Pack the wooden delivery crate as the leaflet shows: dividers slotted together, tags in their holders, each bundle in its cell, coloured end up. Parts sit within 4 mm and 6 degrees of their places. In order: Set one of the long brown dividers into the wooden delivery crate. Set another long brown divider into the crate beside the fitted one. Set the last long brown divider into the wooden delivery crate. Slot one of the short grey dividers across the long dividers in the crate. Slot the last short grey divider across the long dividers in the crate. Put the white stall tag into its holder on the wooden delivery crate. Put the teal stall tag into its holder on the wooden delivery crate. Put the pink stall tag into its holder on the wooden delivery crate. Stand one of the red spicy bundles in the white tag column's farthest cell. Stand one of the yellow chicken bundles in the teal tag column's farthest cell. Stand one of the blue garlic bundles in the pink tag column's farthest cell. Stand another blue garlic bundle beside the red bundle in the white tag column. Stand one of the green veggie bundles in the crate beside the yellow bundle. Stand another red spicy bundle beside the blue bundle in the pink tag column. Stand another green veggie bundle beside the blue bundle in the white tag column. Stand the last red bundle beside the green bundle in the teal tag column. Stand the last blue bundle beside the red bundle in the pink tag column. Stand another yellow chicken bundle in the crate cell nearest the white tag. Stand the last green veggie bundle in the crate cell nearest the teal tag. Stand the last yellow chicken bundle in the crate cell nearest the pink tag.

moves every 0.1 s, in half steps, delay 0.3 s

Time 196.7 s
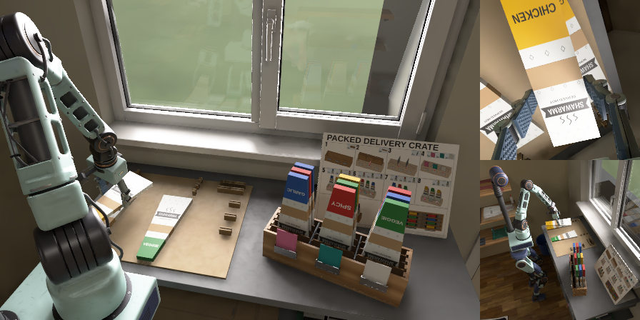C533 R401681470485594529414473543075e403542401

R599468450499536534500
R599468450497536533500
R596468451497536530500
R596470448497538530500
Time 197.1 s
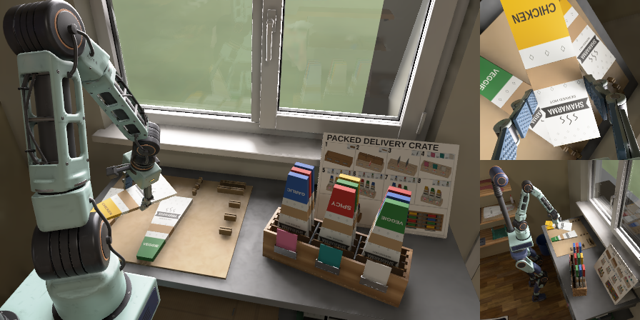C533 R422672460467588535438452562075e421536395

R596470448498538532500
R598472449499538530500
R598472449499540527500e550512511
R597472446499542527500e551514509
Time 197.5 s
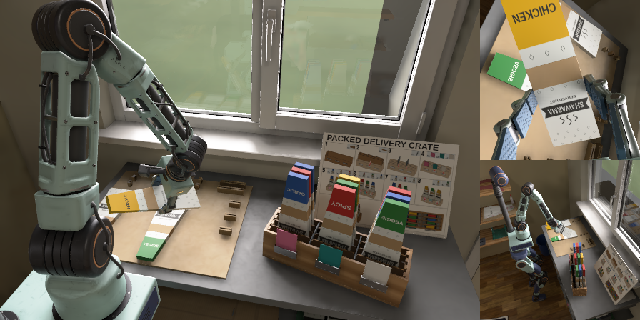C533 R443665448457578545471441575075e433536392

R596472448499540527500
R599472448501540528500
R599472448502542527500
R599472448503542525500
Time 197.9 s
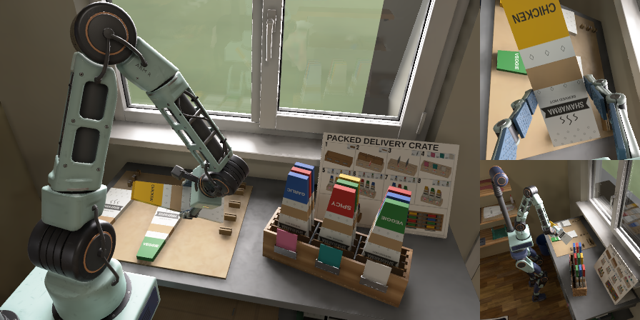C533 R464658436457568559508438578075e445538393

R599472448503542525500
R600474449504544524500
R602474450506544522500e555526487
R599472450507542523500
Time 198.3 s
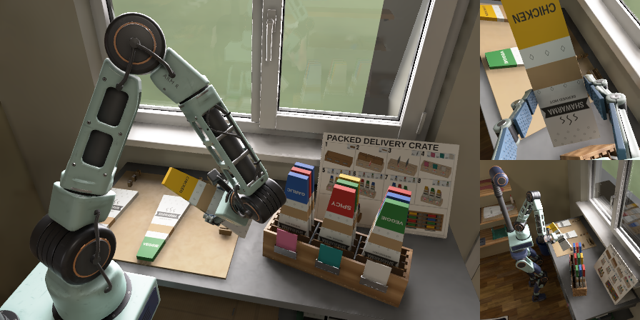C533 R486652424465559573544442569075e458542392

R601472452508542522500
R604474451510544520500
R602476453510542520500
R605478453511542521500e542526475
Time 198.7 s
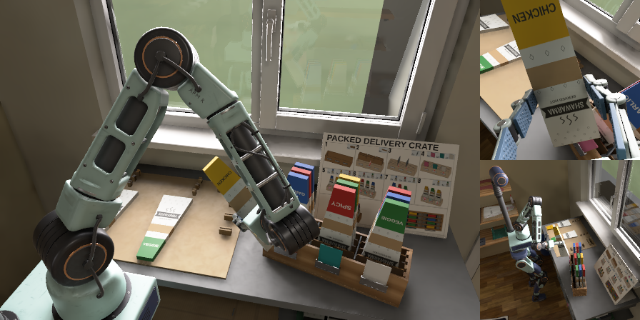C533 R508646413480551584573451548075e470548389

R608478452512544520500e539520467
R608478455512544520500e530510452
R609480458514542518500
R612482460515542519500
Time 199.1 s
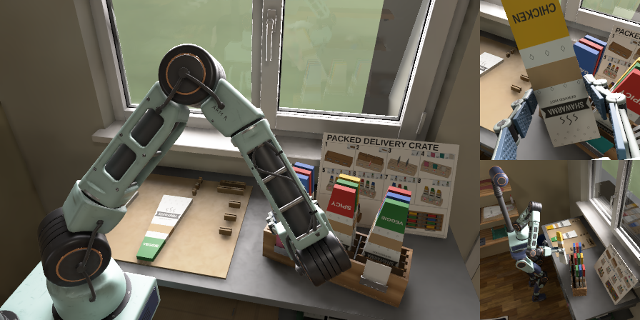C533 R530640402499543590591462519075e481553383

R611486465517540518500
R613490469518540519500
R614500480518540519500
R605512493517538518500e526530500
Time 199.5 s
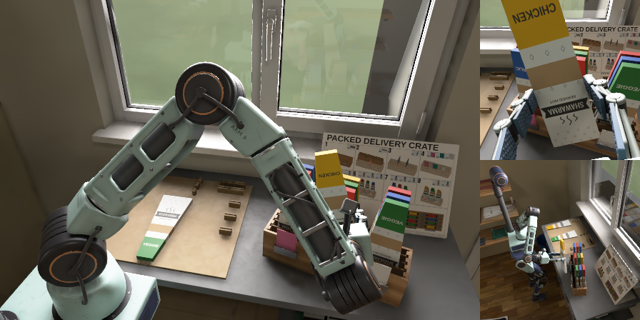C533 R554636392521535591596477486075e488557374

R574524512511526511500
R539530525505514506500
R514522521
hold
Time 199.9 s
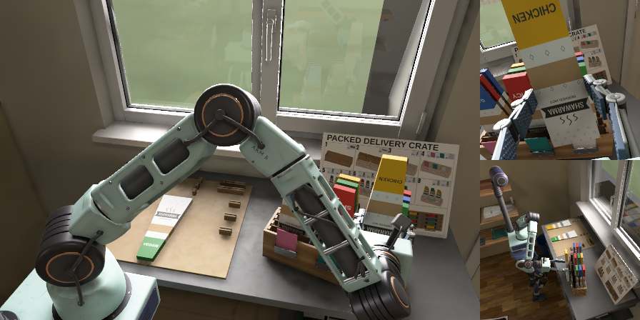C533 R577636387541527587591494459075e494564370

hold
hold
R508516519501500498500
R516534535
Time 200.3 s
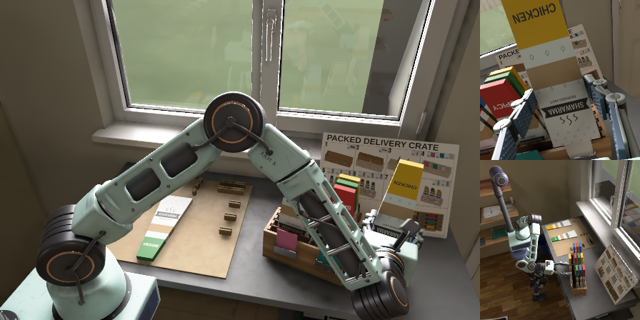C533 R583640390546526585588498453075e496567372

R515544529
R507542513
R500544503
R500554500
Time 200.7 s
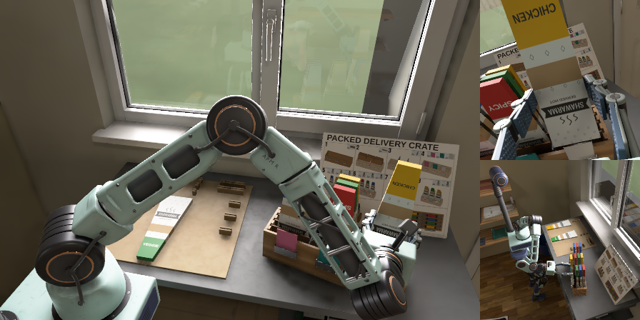C533 R584644394546526585588498453075e498569373

R500570500e527552501
R500582500e530562501
R500580500e525556497
R500568497e522550494
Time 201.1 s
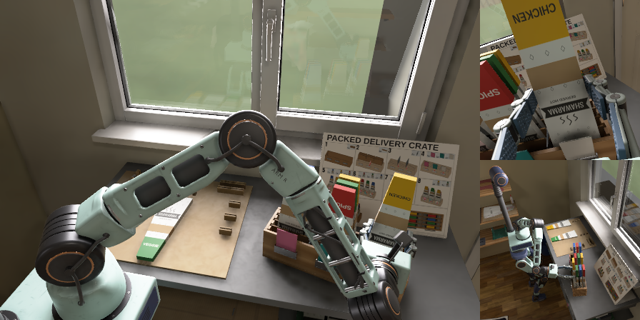C533 R585654395546526585588497453075e502576373

R498550499500500500500
R500532500
R500514500
hold
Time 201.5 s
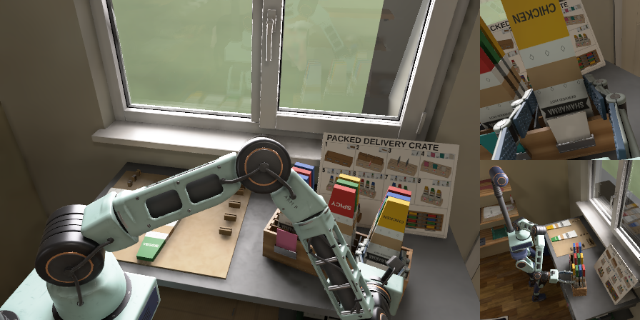C533 R586671395546525585588497453075e508588372

hold
hold
R500500500500500500522
hold
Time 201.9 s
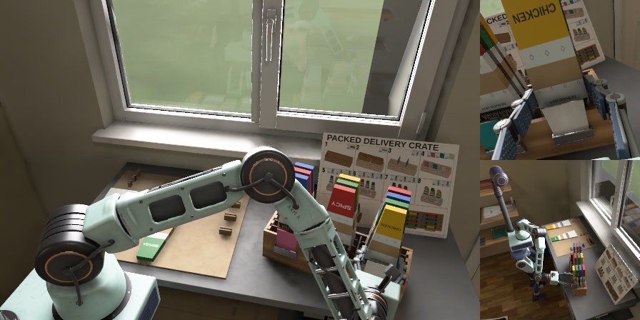C533 R586675395546525585588497453075e509591372

hold
hold
hold
hold
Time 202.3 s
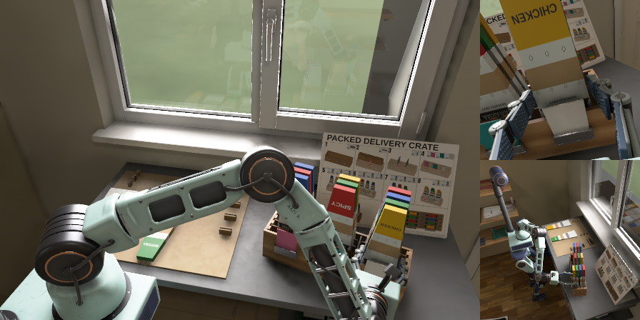C533 R586675395546525585588497453088e509591372

hold
R487494477
R468484457500496497500
R441476462493484487500
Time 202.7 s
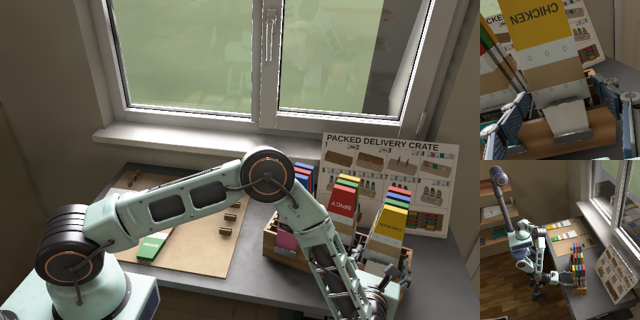C533 R586675395546525585588497453097e509591372

R417472483487470477500e491478505
R403472508484462472500e487474517
R402476525483458469500e481460508
R401478540483456469500e477448500
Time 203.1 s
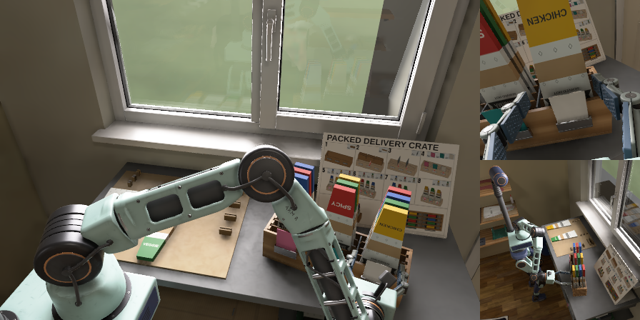C533 R578672389543526587590493457097e508588369

R403480544485456471500e474448505
R404484549485454471500
R405488550485454471500
R407490552486454469500
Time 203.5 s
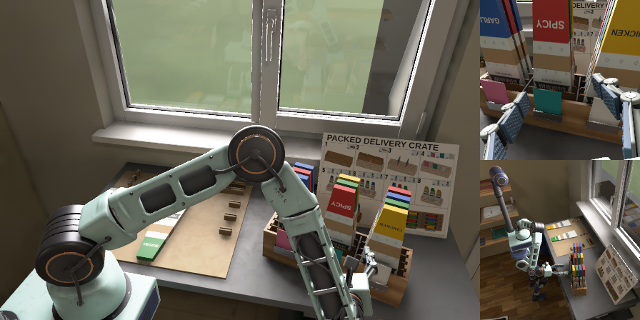C533 R558667393524530592594469486097e504579371

R408492553486454469497
R412496551488456470500
R411496553488454470500e452464549
R414496552487454467500e446462550
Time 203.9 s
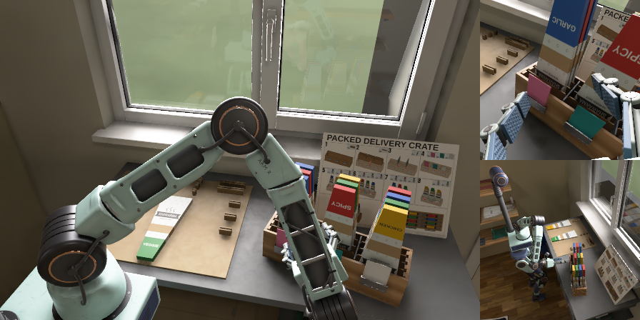C533 R537664404501538593583448520097e497570378

R417498552490454467500e441460543
R417500552490454467500e438460538
R418502550489456469500e432460536
R418504550490456467500
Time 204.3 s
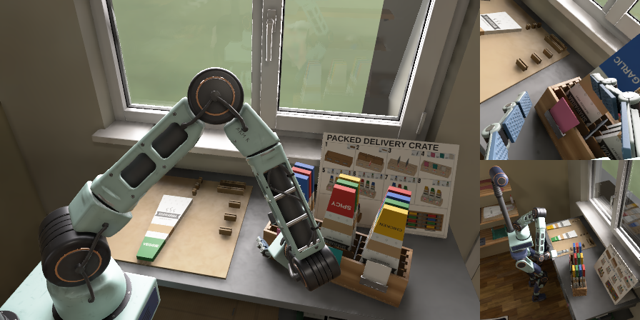C533 R518663415482549586558435549094e486561388

R418506550490456467500
R418506550491456465500
R416508549491456465497
R418510547491458465500
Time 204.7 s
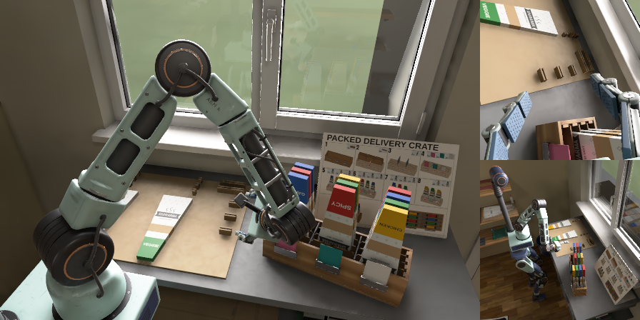C533 R501664427470561573521429568094e472552396

R419512549493458464500
R418514547493458464500
R418514547493458464500
R416516549494460462500
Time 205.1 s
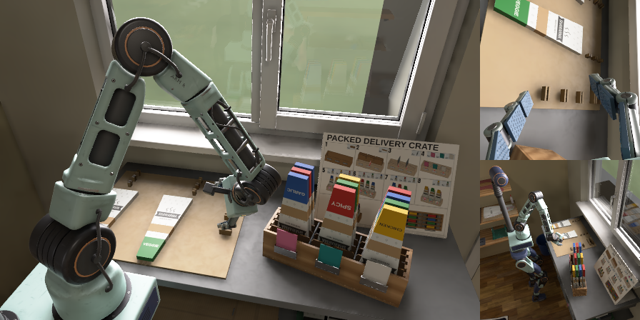C533 R483666438466574558479434572091e454543397

R419520546494462462500e434486494
R419524546494460462500e436492501
R419526546494462462500e439498506
R423530544495464461500
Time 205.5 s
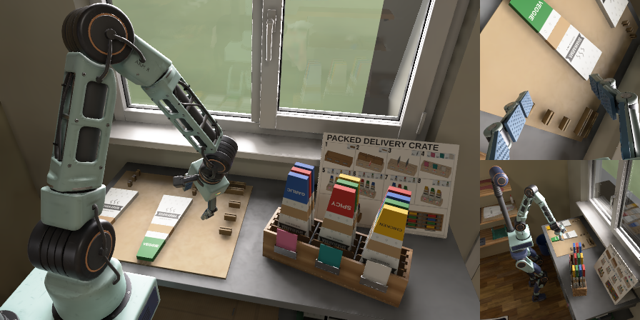C533 R465669449472586543441449563091e439538395

R421538543493462459500
R432548536492464461500
R442556529494468465500
R464554517497478478500
